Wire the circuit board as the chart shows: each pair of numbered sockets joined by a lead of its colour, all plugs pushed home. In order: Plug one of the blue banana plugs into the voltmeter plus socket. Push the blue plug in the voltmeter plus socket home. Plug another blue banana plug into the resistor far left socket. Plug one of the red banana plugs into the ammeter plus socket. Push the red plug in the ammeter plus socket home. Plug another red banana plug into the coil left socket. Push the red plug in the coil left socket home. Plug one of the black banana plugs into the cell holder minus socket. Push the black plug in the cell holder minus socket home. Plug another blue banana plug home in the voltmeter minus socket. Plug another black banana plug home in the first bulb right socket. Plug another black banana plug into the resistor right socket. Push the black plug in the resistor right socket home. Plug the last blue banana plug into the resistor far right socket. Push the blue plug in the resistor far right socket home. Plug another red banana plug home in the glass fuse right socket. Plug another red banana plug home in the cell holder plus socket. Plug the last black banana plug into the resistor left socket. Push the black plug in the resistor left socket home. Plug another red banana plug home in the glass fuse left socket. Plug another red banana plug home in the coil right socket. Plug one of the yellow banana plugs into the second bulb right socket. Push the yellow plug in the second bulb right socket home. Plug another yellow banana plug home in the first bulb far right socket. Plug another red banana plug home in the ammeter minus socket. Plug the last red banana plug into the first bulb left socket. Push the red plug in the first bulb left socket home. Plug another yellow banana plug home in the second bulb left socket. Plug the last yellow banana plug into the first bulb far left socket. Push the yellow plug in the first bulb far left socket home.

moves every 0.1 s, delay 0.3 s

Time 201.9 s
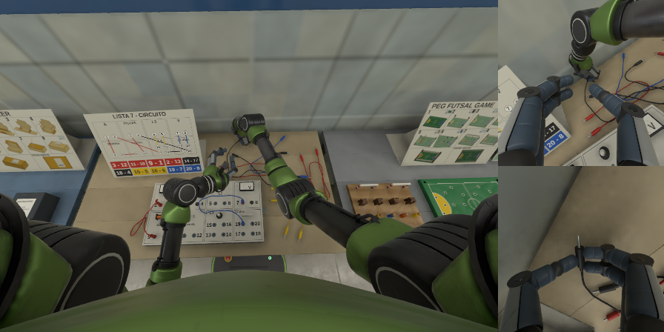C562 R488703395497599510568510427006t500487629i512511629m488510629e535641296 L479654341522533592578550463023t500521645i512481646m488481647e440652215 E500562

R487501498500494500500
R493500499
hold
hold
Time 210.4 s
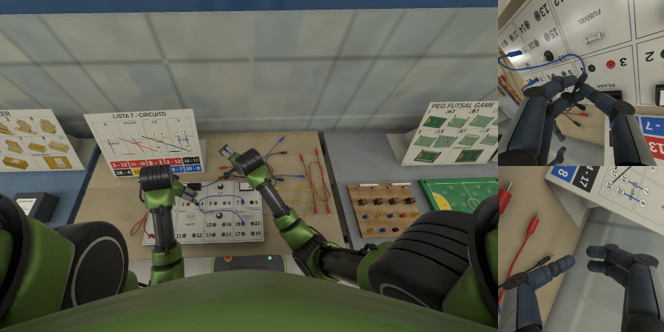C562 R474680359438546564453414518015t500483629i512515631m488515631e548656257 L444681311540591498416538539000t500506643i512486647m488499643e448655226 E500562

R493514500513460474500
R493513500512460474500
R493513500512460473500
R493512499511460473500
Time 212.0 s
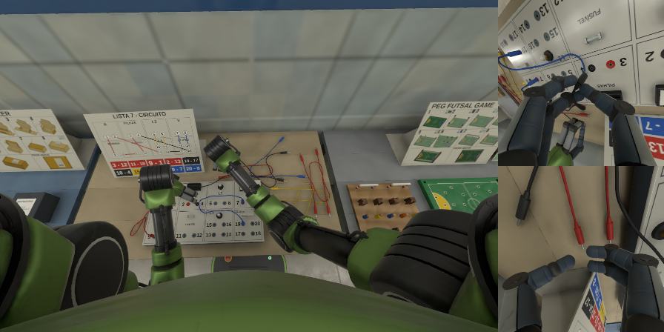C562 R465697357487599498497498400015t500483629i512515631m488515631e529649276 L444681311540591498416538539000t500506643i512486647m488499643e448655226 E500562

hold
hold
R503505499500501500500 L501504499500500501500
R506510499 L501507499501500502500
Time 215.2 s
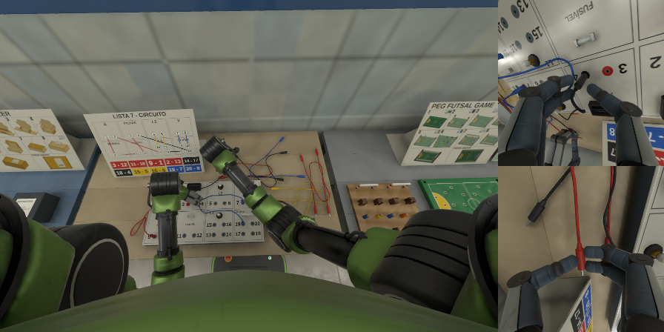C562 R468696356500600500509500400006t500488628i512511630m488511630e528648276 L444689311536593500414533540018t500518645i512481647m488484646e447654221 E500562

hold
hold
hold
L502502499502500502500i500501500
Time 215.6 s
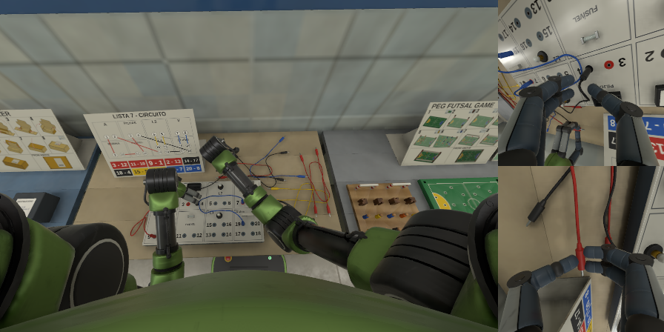C562 R468696356500600500509500400006t500488628i512511630m488511630e528648276 L444683311536593500414533539019t500518645i512482647m488483647e447654223 E500562

L502503498505500504500t500495499i500504499m500504499
L503505498508500505500t500497500i500504500m500503500
L503507497509500506500t500495499i500504499m500504499
L503508498507500505500t500487494i500511496m500511496
L502508498505500503500t500496500i500504500m500504500
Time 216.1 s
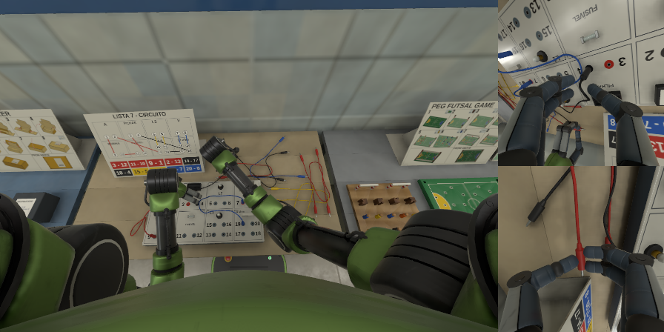C562 R468696356500600500509500400006t500488628i512511630m488511630e528648276 L444683311535594502414531540017t500517645i512483647m488483646e447654222 E500562

Li500502501
Lt500502503i500501502m500500502
Lt500499502i500503501m500503501
L501502500t500497501i500504501
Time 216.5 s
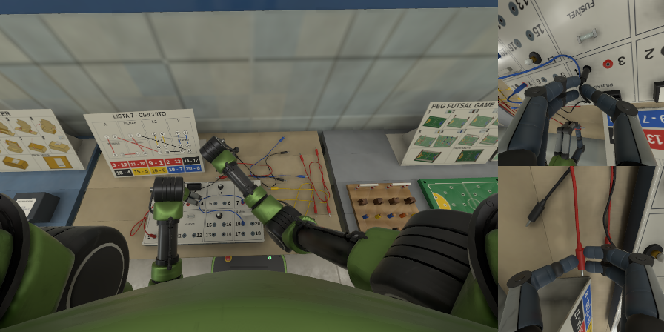C562 R468696356500600500509500400006t500488628i512511630m488511630e528648276 L445685311530595509412523542000t500507642i512491645m488491644e445652215 E500562

L500503500t500496500i500501500m500504500
L500505500t500493497i500506497m500504498
L500506499t500482490i500516492m500514493
L501507499t500474483i500525487m500520489
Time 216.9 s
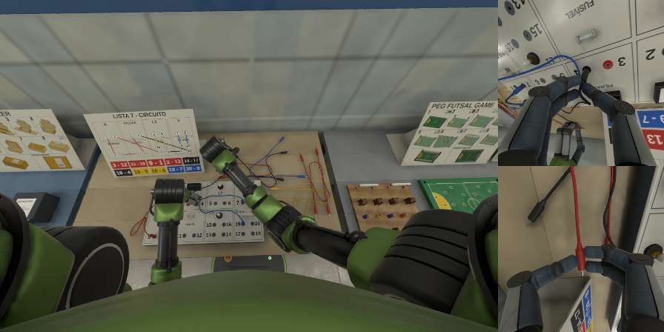C562 R468696356500600500509500400006t500488628i512511630m488511630e528648276 L445686311529595510412522543000t500509646i512492647m488492647e445652214 E500562

Lt500474483i500526487m500519490
Lm500516491
Lm500514492
hold
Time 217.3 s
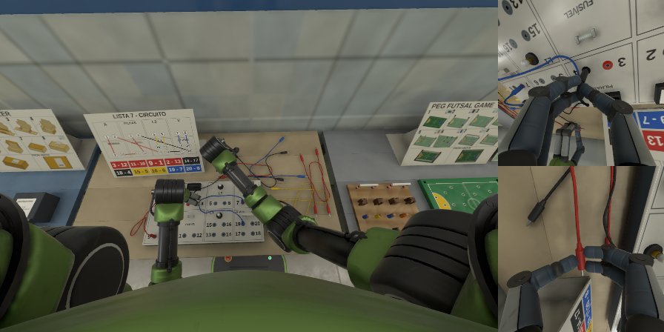C562 R468696356500600500509500400006t500488628i512511630m488511630e528648276 L445687311529595511412522543000t500505644i512491647m488499643e445652214 E500562

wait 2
L500505499
L500506499
L500507499
L500508499
L500510499
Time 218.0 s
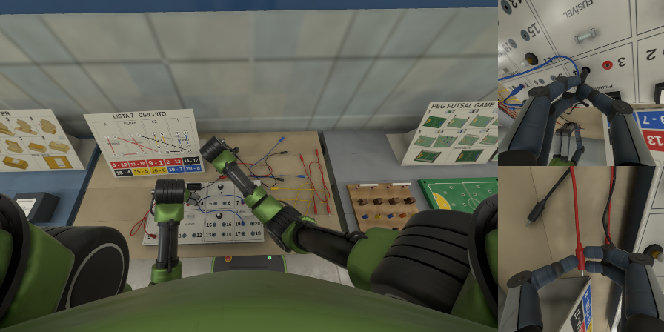C562 R468696356500600500509500400006t500488628i512511630m488511630e528648276 L445687311529595511412522543000t500505644i512491647m488501643e445652214 E500562

R500501500 L500512499
L500513498
L500511498
L501511498
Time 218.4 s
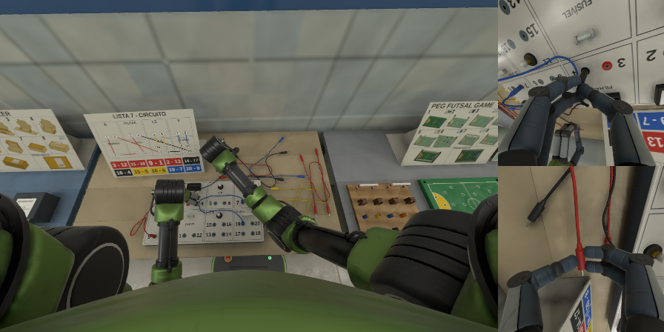C562 R468696356500600500509500400006t500488628i512511630m488511630e528648276 L445688311529595511412522543000t500505644i512491647m488501643e445652214 E500562

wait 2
L501511499
hold
L500511499
L500510498t500476485i500526487
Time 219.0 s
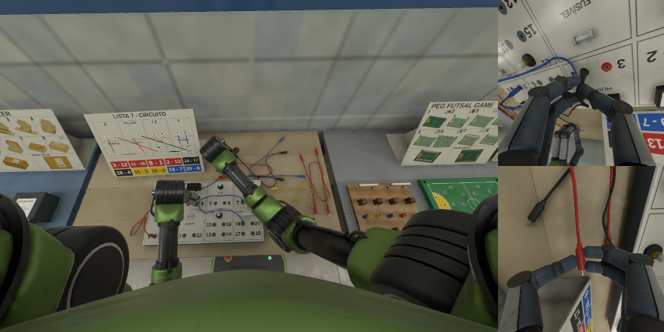C562 R468696356500600500509500400006t500488628i512511630m488511630e528648276 L444689311529595511412522543000t500504643i512491647m488501643e445651214 E500562

L500509498t500484491i500519492m500506496
L501507498t500501498i500504497m500493501
L501504499t500513502i500493500m500483503
L501501499t500515503i500491501m500484504
L501499500t500516504i500491502m500488503
Lt500507502
L501498500t500501500i500499500m500498500
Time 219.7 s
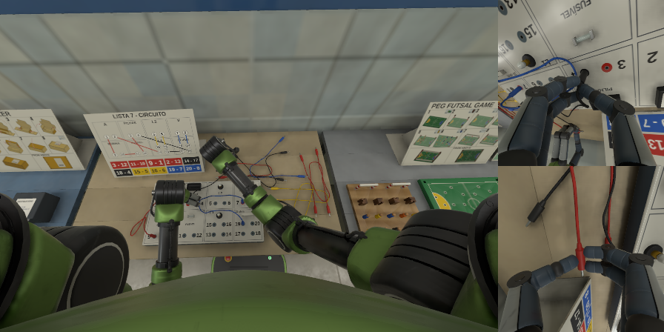C562 R468696356500600500509500400006t500488628i512511630m488511630e528648276 L445689311530595510412523543000t500507642i512490645m488495644e445651214 E500562

L501498500
L500494500
L500489500t500499500
L500485499i500501500
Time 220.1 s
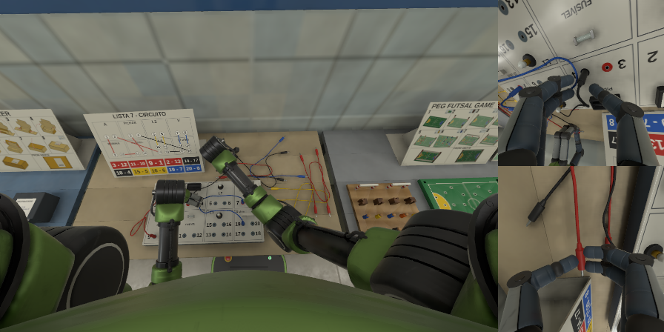C562 R468696356500600500509500400006t500488628i512511630m488511630e528648276 L445688311529595510412523543021t500521646i512481647m488483647e445652214 E500562

L501485499
L501489499
hold
hold
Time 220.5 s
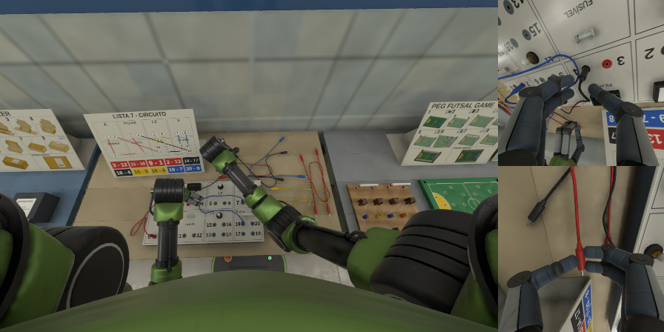C562 R468696356500600500509500400006t500488628i512511630m488511630e528648276 L445685311529595510412522543020t500519646i512482647m488483647e445652215 E500562

hold
hold
R504497503502504500500 L501497500501498499500
R509493508503510500500 L502492501502496497500
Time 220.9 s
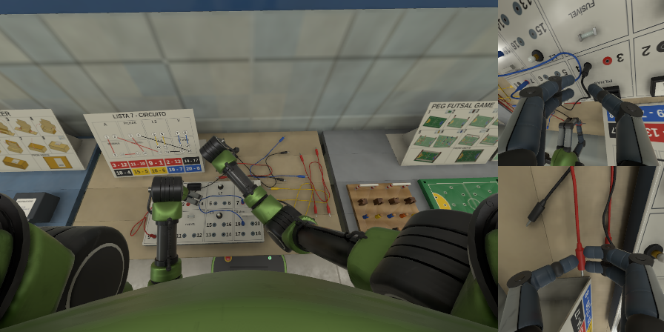C562 R468696356500600500509500400006t500488628i512511630m488511630e528648276 L445682311529595510412523543020t500519646i512483647m488483647e445652216 E500562

R518486517507520501500 L505486504505488492500
R526481525509529502500 L509483507508480485500
R532478531512537503500 L514483511511470477500
R536477534513541504500 L518484514513464471500
R539479535514543505500 L520485516513460466500
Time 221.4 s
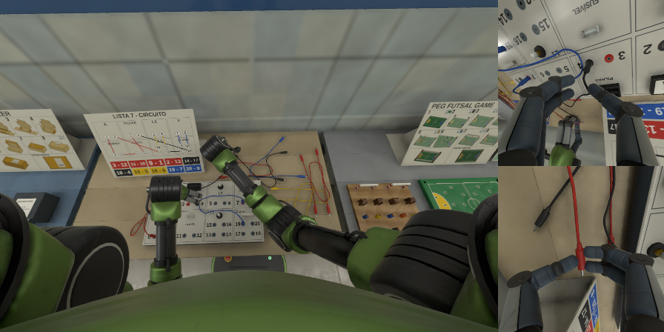C562 R470694358500600502503502400006t500488628i512511630m488511630e528648276 L445681311531594512412524541020t500519646i512483647m488483647e446652216 E500562

R543482535515544507500 L521485517512459463500
R546488532515544509500 L522484518509458461500
R550494529515544511500 L524484518506459459500
R552498526515543513500 L524484519503461458500
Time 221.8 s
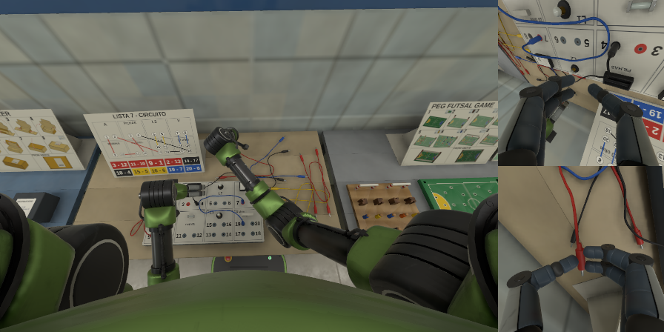C562 R481686370499599516457515411006t500488628i512511630m488511630e528647279 L451674316547579540412547511019t500519646i512483647m488483647e448650211 E500562

R554500525515542514500 L525484519501462456500
R555501524515542516500 L525483520498464455500
R555502523514542517500 L526483520495465454500
R556505520513541519500 L526483521492467453500
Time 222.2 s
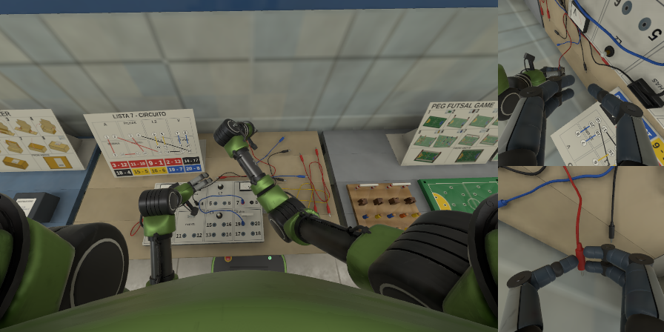C562 R497683380500595533419519445006t500488628i512511630m488511630e531647282 L459668323551551569444580482019t500519646i512483647m488483647e449648205 E500562

R556508516511540520500 L526483521489469453500
R556513511508540522500 L526483521486471452500
R557516507505540523500 L526482521485473453500
R557519505502539523500 L524483519484476456500
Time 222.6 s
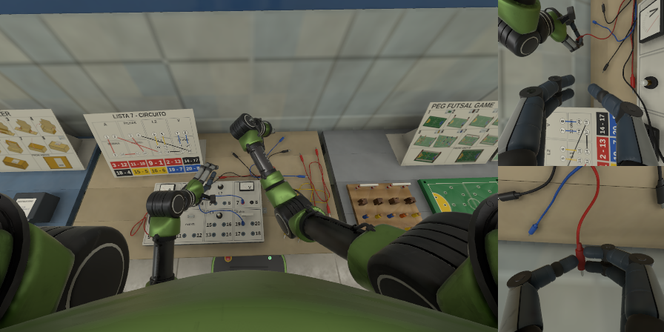C562 R514683389501588547401506491006t500488628i512511630m488511630e535647285 L467662331539531587500594467019t500519646i512483647m488483647e445647204 E500562

R557520503501539523500 L520486516485481462500
R557520503501539523500 L514491511488487472500
R556521502501538523500 L509494507492492483500
R551523501501533521500 L505497503496496491500
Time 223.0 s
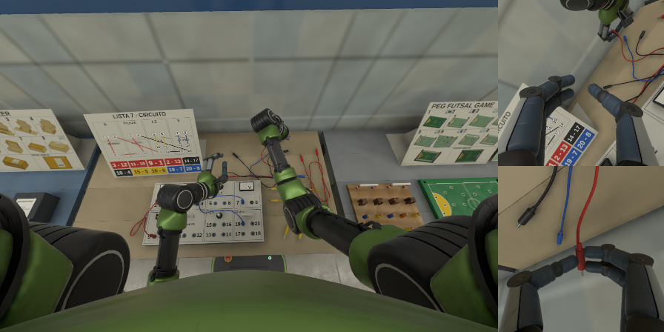C562 R533688392501585553408480534006t500488628i512511630m488511630e542647287 L474656338525528593557573463019t500519646i512483647m488483647e440650210 E500562

R545525500500527517500
R534527499500518511500
R523528498500510506500t500504498i500496498m500496498
R513524498t500501499i500499499m500499499 L499501499
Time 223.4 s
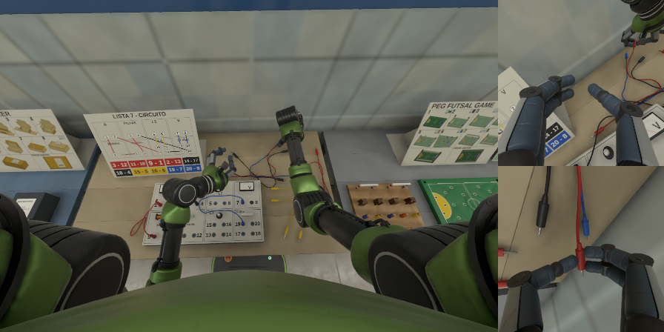C562 R551695393502585553438459567006t500488628i512511630m488511630e549646290 L478653341521532592578552464019t500519646i512483647m488483647e440652215 E500562

R507519498t500499500i500501500m500501500
R503512499t500498500i500502500m500502500
R501507499t500497500i500503500m500503500
R500502499t500496500i500504500m500504500
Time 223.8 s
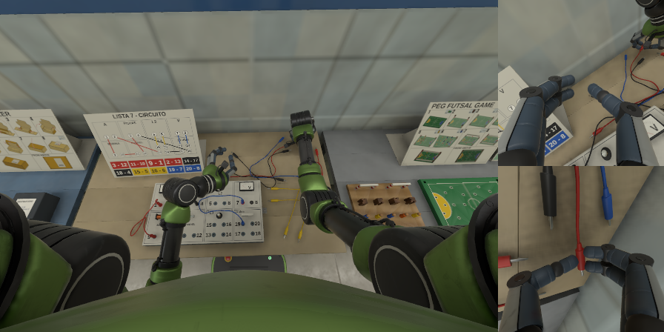C562 R560703393502585553454454576007t500488628i512512630m488512630e553646291 L478653341521532592579550464019t500519646i512483647m488483647e440652215 E500562

R500498499t500495501i500505500m500505500
R500490499t500494501i500504500m500504500
R500480499t500494501
R499471499503503501500t500497501
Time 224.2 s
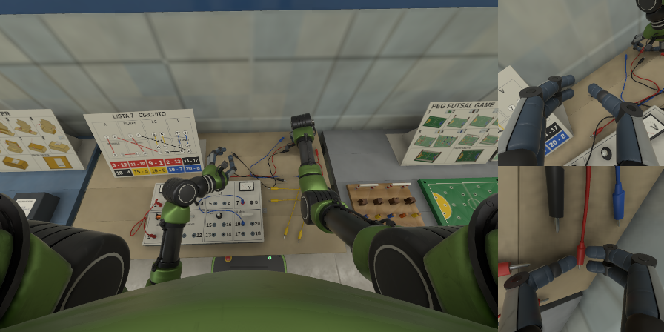C562 R561706393502585553454454576012t500485628i512515630m488515630e554646291 L478653341521532592579550464019t500519646i512483647m488483647e440652215 E500562

R497466499506507502500t500503500i500497500m500497500
R493470499512516505500t500503499i500498499m500498499
R490477499517525508500t500503500i500498500m500498500
R487486499522535512500t500501500i500499500m500499500
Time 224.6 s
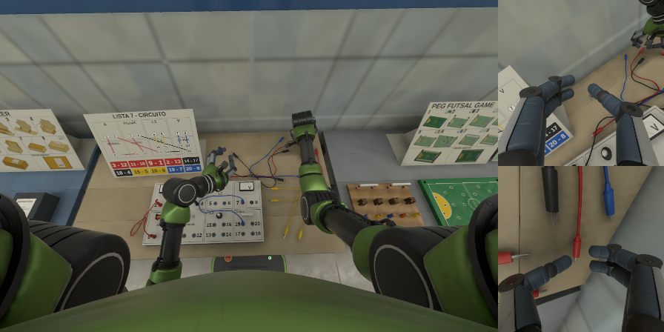C562 R561701393502585553455453576023t500479629i512518631m488518630e554646290 L478653341521532592579550464019t500519646i512483647m488483647e440652215 E500562

R485492500524542516500t500503498i500497499m500497499
R484495500523546520500t500501500i500499500m500499500
R483497501520548523500t500503499i500498499m500498499
R484499501517549525500t500500501i500500501m500500501
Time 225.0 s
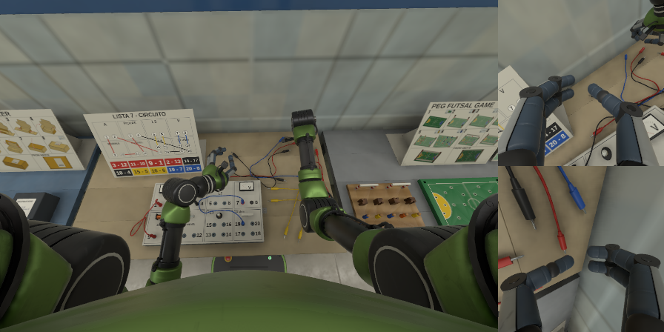C562 R558692393511575565477438575017t500482629i512516630m488516630e553649285 L478653341521532592579550464019t500519646i512483647m488483647e440652215 E500562

R484500501514549527500i500501501m500501501
R485502501510549529500t500499501
R485503502508548530500
R486504502505548531500
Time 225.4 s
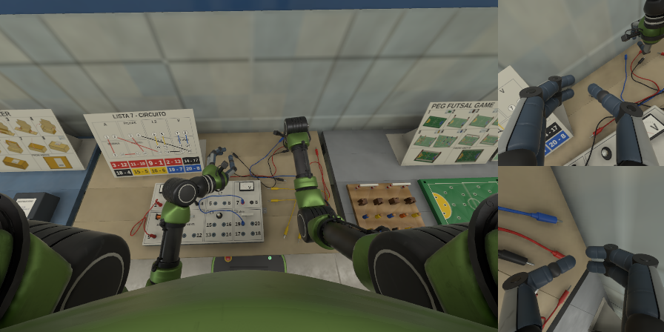C562 R553690394531564571530423556013t500484628i512515630m488514630e551651280 L478653341521532592579550464019t500519646i512483647m488483647e440652215 E500562

R487505503502548532500
R487506502499548533500
R488507503497547534500
R489508503495547534500
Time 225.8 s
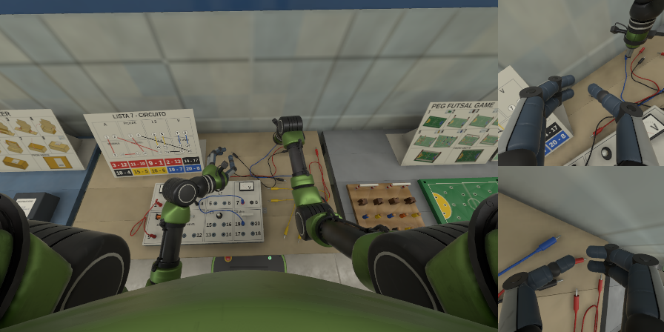C562 R549691395545570556575437519015t500484629i512516631m488515631e550650282 L478653341521532592579550464019t500519646i512483647m488483647e440652215 E500562

R490508503494546534500
R490509503492546533500
R491510502490544532500
R492509502490538529500
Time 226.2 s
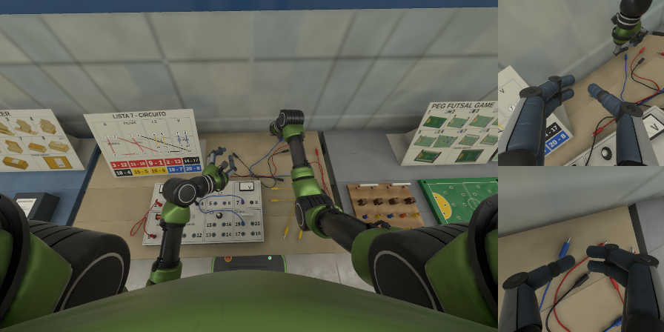C562 R545693395539587530591469474015t500484629i512516631m488515631e550647288 L478653341521532592579550464019t500519646i512483647m488483647e440652215 E500562

R494507501491531524500
R496504501494520516500
R498503500497512509500
hold
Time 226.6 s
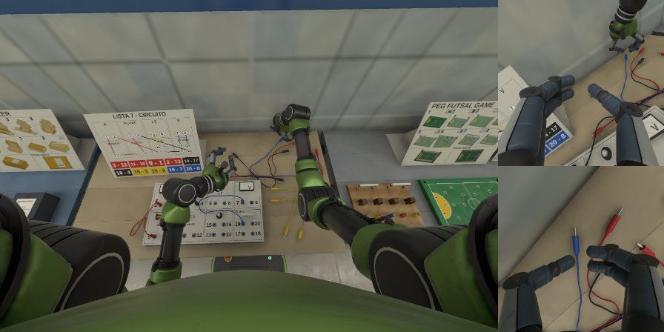C562 R541697395514599507574494433015t500484629i512516631m488515631e552644294 L478653341521532592579550464019t500519646i512483647m488483647e440652215 E500562

hold
hold
hold
R501502500502498499500
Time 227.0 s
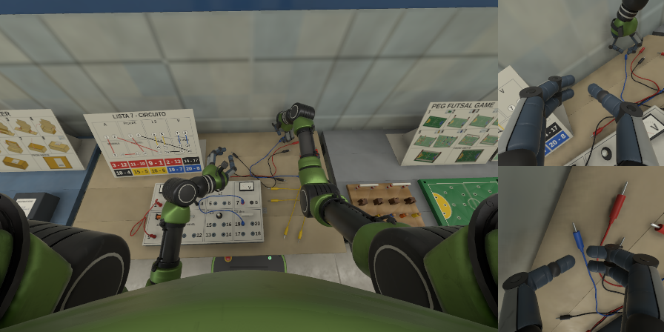C562 R540698396500600500561500421015t500484629i512516631m488515631e553644295 L478653341521532592579550464019t500519646i512483647m488483647e440652215 E500562

R502505502505496498500
R504510504509493497500
R505514505512490496500
R505518505512491496500
R504521504510493496500
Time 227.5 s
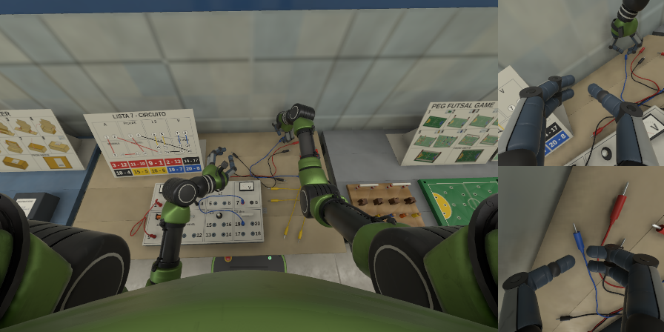C562 R540698396501600502562501421015t500484629i512516631m488515631e553644295 L478653341521532592579550464019t500519646i512483647m488483647e440652215 E500562

R503522502506496498500
R502521500t500504500i500496500m500496500
R501516500i500495500m500495500
R500513499t500505500i500495500m500495500
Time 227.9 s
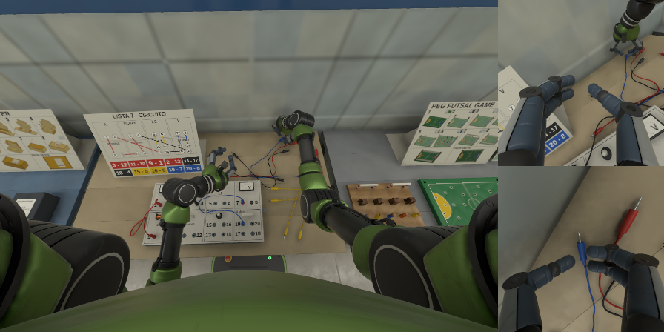C562 R541703398504599514569507428015t500484629i512516631m488515631e554646291 L478653341521532592579550464019t500519646i512483647m488483647e440652215 E500562

Rt500499500i500495500m500499501
Rt500501500i500499500m500501502
R499507499500500500500t500503498i500498498m500499501
R499502499t500506497i500497497m500498500
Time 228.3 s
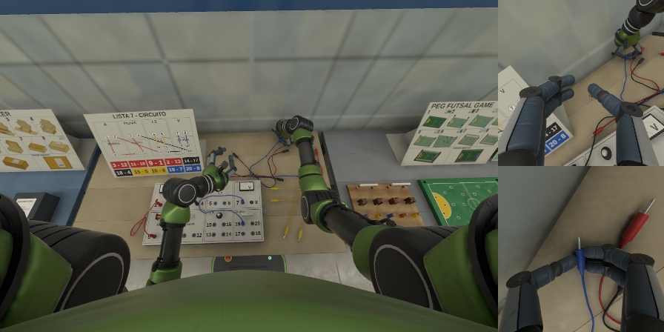C562 R542708399505598517571509430008t500487629i512512631m488512629e554646292 L478653342521532592579550464019t500519646i512483647m488483647e440652215 E500562

R500491499t500507496i500495497m500496500
R500480499t500506497
R500469499
R500466499
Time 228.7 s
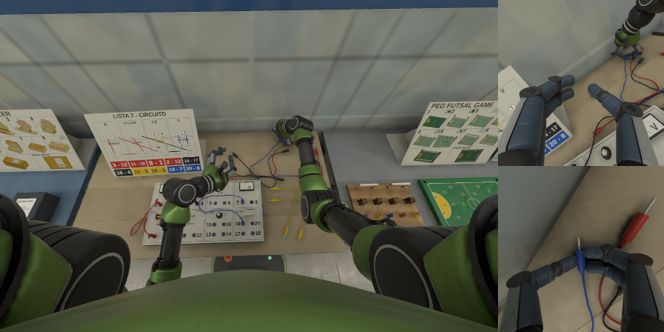C562 R542708399505598517571508430007t500488629i512511630m488512628e554646292 L478653342521532592579550464019t500519646i512483647m488483647e440652215 E500562

R500473499
R500483499
hold
hold
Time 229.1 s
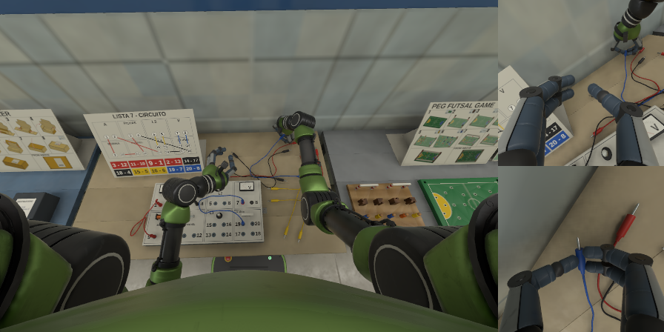C562 R542700399505598517571509430006t500489628i512511630m488512630e554646290 L478653341521532592579550464019t500519646i512483647m488483647e440652215 E500562

hold
hold
hold
R497495495501499505500 L504500500502501505500t500502500i500498500m500498500
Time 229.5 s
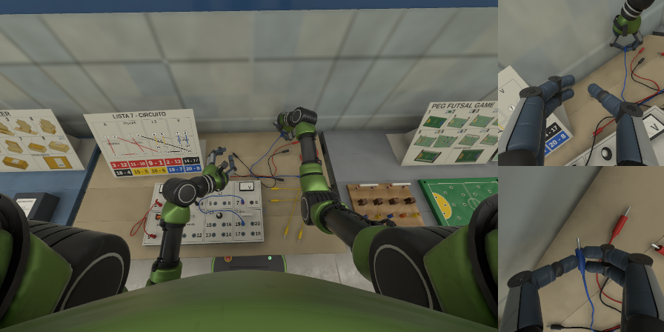C562 R542696398505598517571509430006t500489628i512511630m488512630e554646290 L478653341521532592579550464019t500519646i512483647m488483647e440652215 E500562

R494490488502499512500 L510501501503503512500
R490481477504498523500 L519501502506506522500
R485473467505497532500 L527501502508508531500
R481465460506496540500 L534501503510510538500
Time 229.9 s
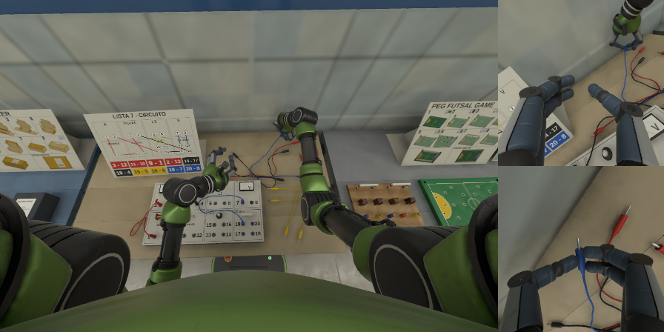C562 R541695398502598517571511430006t500489628i512511630m488512630e554647290 L479653342521532592577553464021t500520646i512482647m488482647e440652215 E500562

R478461455507495545500 L537500503511510543500
R477460453508495547500 L538500504511510545500
R476460453508495548500 L539500504511510546500
R476460453508495548500 L539499505512511545500
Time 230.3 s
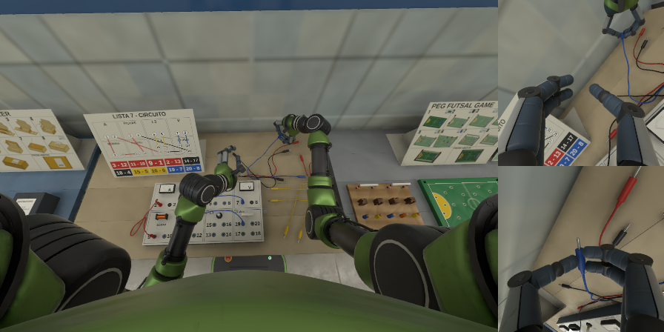C562 R536686388468592522564538433006t500489628i512511630m488512630e557651280 L487653343519531593551578464023t500521646i512481647m488481647e435654222 E500562

R477462455507495547500 L539500504512511545500
R480467461506496541500 L538500504511511546500
R485474470505497533500 L538501504511511545500
R490484480503498522500 L536502507510510542500
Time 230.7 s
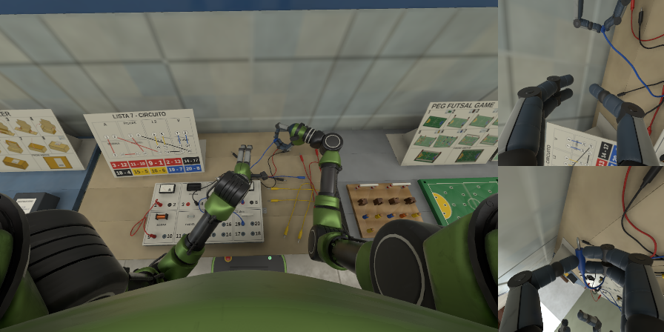C562 R527672373425561526538571441006t500489628i512511630m488512630e558655265 L500653345515527595501596473023t500521646i512481647m488481647e437657237 E500562

R494492489502499513500 L533504509509509538500
L526506512507506528500
L519507513505504519500
L511506510
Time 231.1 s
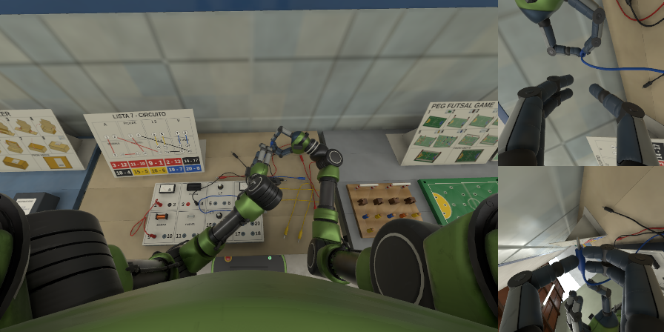C562 R522663364408531526513583446006t500489628i512511630m488512630e557657256 L512653347515523596452587487023t500521646i512481647m488481647e446657247 E500562

L505504507
hold
hold
hold
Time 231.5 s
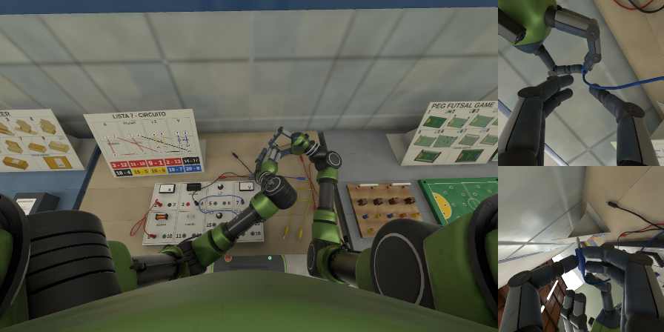C562 R521663363407528526510584446006t500489628i512511630m488512630e557657255 L518655351514521597434575494023t500521646i512481647m488481647e453657252 E500562

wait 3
L499501499
hold
hold
R500501499501501503500 L499500499501502503500
R500501499502503506500 L499500499502504507500
R500501499503507512500 L499501499504507513500
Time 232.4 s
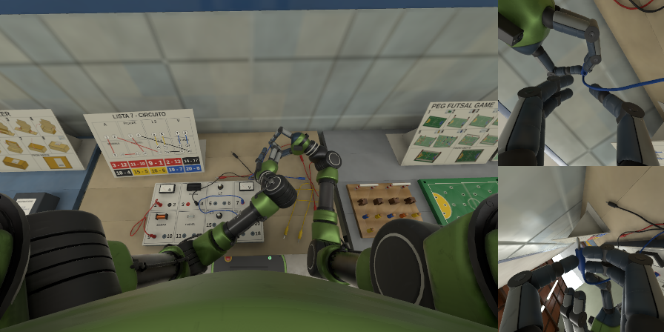C562 R521663363407528526510584446006t500489628i512511630m488512630e557657255 L518656351514521597434575494023t500521646i512481647m488481647e454657252 E500562

R499501499505509517500 L500501500505509517500
R500501499505510518500 L501504504506511517500
R500502499505509516500 L502505509505510515500t500495500i500505500m500505500
R500502499503507511500 L502508515504508510500t500494500
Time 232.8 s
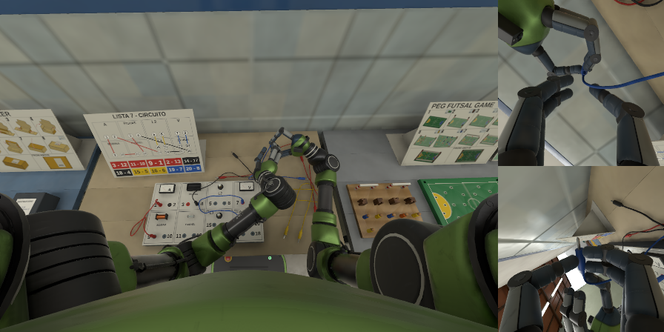C562 R521662363407520530501585448006t500489628i512511630m488512630e556657254 L518655351517520596427568499023t500521646i512481647m488481647e453657252 E500562

R500501499502504507500 L503510518502506505500t500494500i500506500m500505500
R500501499 L504510517i500503500
L503508513t500492497i500507498m500507498
L502505507t500497500i500503500m500503500
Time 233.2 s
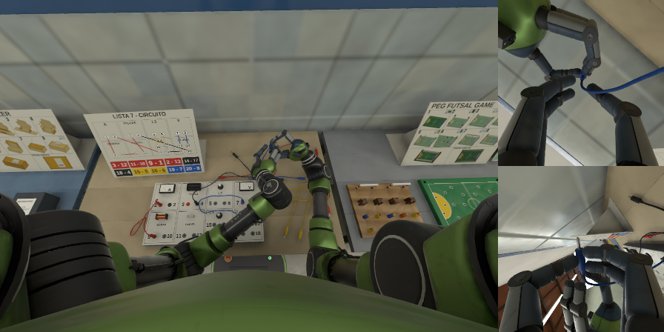C562 R521662363408502539482586453006t500489628i512511630m488512630e556657250 L519657355524518595418556511015t500516646i512485647m488485647e451657251 E500562

Lt500493497i500506498m500505498
Lt500489495i500510496m500507497
hold
Lt500491496
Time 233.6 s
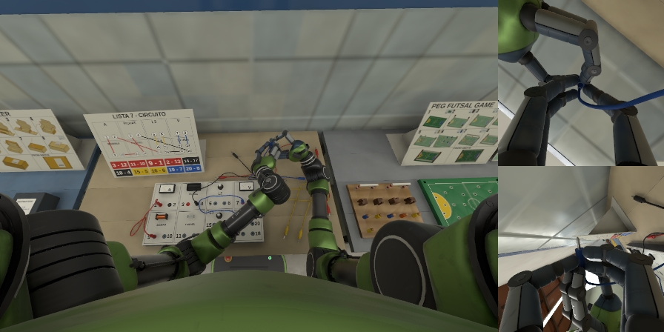C562 R521662363408500540480586453006t500489628i512511630m488512630e555657250 L520659359527518595418555513006t500511645i512488646m488489646e452657252 E500562

Rt500504498i500496498m500497498 Lt500490495i500513495m500504498
Rt500501500i500499500m500499500 Lt500481490i500520491m500510495
Rt500499500i500501500m500501500 Lt500477486i500524488m500513493
Rt500498500i500502500m500502501
